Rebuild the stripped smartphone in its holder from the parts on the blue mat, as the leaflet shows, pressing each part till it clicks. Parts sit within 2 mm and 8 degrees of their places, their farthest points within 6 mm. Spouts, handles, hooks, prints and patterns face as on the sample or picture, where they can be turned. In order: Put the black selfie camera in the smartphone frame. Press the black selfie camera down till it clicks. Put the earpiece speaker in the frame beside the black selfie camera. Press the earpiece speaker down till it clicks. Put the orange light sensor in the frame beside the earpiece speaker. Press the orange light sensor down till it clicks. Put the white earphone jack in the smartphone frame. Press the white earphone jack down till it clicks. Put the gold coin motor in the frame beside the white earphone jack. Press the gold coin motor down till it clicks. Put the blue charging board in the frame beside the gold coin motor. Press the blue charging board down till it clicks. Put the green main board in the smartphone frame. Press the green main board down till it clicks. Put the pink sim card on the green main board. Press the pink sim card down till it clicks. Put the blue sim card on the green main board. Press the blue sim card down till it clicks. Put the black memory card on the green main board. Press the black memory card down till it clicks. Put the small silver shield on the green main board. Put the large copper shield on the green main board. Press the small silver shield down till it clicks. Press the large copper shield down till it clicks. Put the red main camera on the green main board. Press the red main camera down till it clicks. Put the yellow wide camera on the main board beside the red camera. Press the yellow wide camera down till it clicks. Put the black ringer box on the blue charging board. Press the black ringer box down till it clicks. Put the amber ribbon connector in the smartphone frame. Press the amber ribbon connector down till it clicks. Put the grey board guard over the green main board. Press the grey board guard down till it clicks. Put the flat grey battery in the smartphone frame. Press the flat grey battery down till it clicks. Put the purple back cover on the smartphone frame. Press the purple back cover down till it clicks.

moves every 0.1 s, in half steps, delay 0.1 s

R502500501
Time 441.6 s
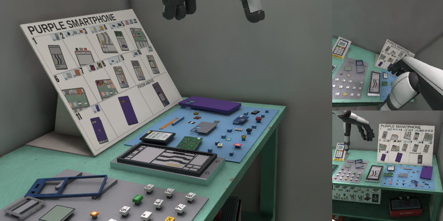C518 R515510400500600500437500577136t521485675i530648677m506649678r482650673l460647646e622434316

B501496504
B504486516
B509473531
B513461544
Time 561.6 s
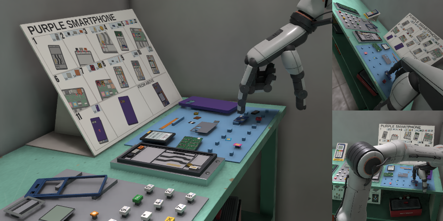C518 R560575483503600500400503502090t522491677i521643677m509562606r486557594l470555585e619480393

R499514499
R501512499t500497500
R501506499
hold
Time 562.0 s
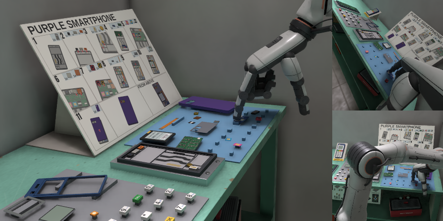C518 R559578483503600500400503502099t521485675i521648676m509562606r486557594l470555585e619481394

hold
Ri501499501
hold
Ri501498501
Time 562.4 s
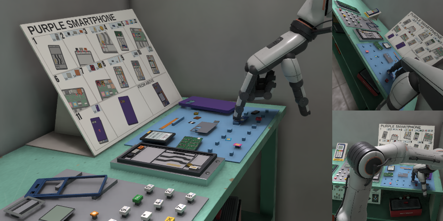C518 R559578483503600500400503502100t521484675i521648676m509562606r486557594l470555585e619481394

Ri501499500
R496500496
R493500493
R495500491i500497501
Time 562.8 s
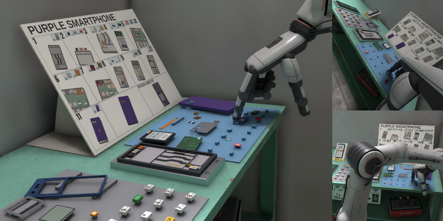C518 R559578482503600500400503502100t521484675i522648676m509562606r486557594l470555585e619480393

R496500493i500496501
R496496496
R499492499i501496501
R501482499i501495502
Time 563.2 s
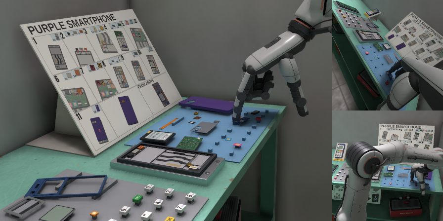C518 R558577482503600500400503502098t521484675i522644677m509562606r486557594l470555585e619480392

R501476499i500501500
R501480499i499504499
R500486500i499507498
R500492500
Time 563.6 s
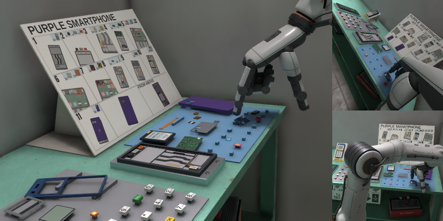C518 R558574481503600500400503502098t521484675i522645677m509562606r486557594l470555585e619480391

hold
hold
Ri500499500
Rt500509503i500490503m500500498r500500498l500500499
Rt500502501i500498501m500499500r500501500l500501500
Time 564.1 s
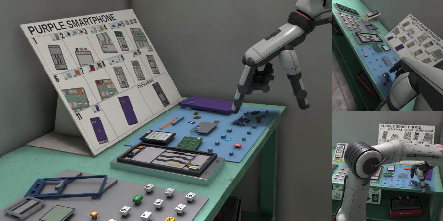C518 R558573482503600500400503502099t521484675i521648676m509562606r486557594l470555585e619480391

Rt500503501i500499501r500500501
Rt500499500r500500501l501500501
hold
hold
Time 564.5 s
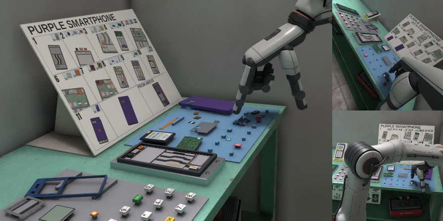C518 R558573482503600500400503502093t522489676i521644678m509561606r486557594l470555585e619480391

hold
R500494489500512500500
R500490480500524500500
R501488475500530500500
R501492475501534499500
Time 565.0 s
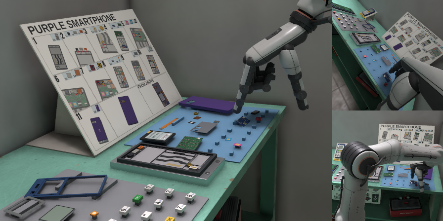C518 R558572479503600499401503514093t522488676i521644678m509561606r486557594l470555585e621478384

R501494472501534499500
R501494472501534501500
R499496473501534501500
R498498474500534500500
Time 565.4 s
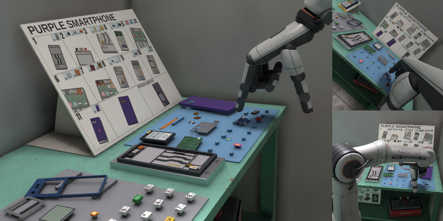C518 R558571473503600499408503540093t522488676i521644678m509561606r486557594l470555585e625477372

R498500474500536497500
R496500476501536499500
R493500476500534500500
R492502477500532500500
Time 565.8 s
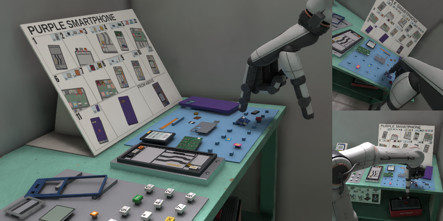C518 R557571468503600498423503563093t522488676i521644678m509561606r486557594l470555585e629477363

R495506483500526500500
R496506490500518500500
R499504496501510499500
hold
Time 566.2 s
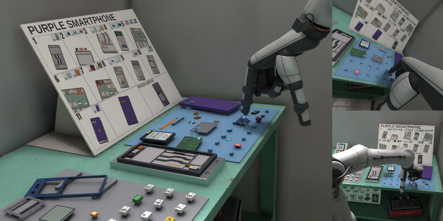C518 R556572465502600497434504575093t522488676i521644678m509561606r486557594l470555585e631477360

hold
hold
hold
R497506500t500496499i500505499
R493512498
